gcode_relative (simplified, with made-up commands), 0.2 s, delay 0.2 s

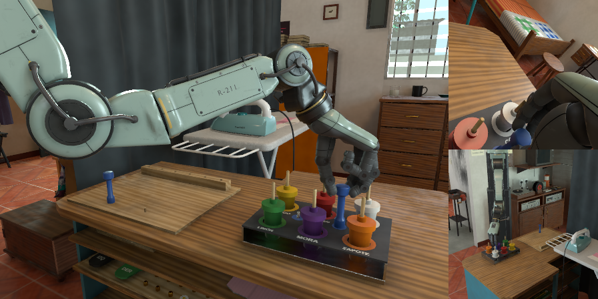R 711 -66 132, 2 2 -100, 91 -41 1, 18, tips 18 37 148, 31 74 150, 8 74 149, -14 51 67. Base. Camera 251 -484 349, 43 87 -23, 90 -44 -1

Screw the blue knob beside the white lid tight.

G91 G1 X0.4 Y-0.2 Z-0.2 A0.1 B-0.3 C-15.0 S2.3
